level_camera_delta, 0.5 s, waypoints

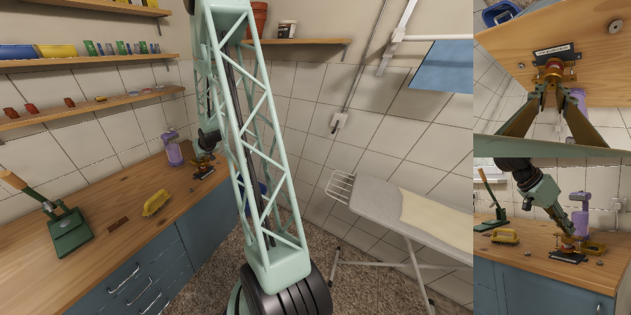R -223 585 819, -31 77 56, -87 1 -49, 21. Base. Camera 713, 0 58 81, 100 0 0

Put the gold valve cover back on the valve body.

R500508500500499501479 B500500500
